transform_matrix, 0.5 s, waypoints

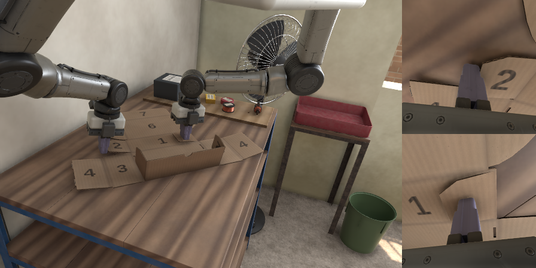R 329 -93 860, 2 8 -100, -28 -96 -8, 0. L 404 155 859, 5 17 -99, -28 -95 -17, 0. Base. Camera -322 477 1329, 63 -62 -47, -67 -74 8
right matrix: 0.959 -0.283 0.025 0.329 -0.284 -0.955 0.080 -0.093 0.001 -0.084 -0.996 0.860; gripper: 0.000
left matrix: 0.959 -0.277 0.049 0.404 -0.282 -0.945 0.165 0.155 0.001 -0.172 -0.985 0.859; gripper: 0.000
base: 0.000 0.000 0.000

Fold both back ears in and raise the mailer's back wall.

right matrix: 0.959 -0.283 0.024 0.328 -0.284 -0.955 0.080 -0.100 0.001 -0.084 -0.996 0.876
left matrix: 0.960 -0.277 0.049 0.404 -0.281 -0.945 0.165 0.155 0.000 -0.172 -0.985 0.859
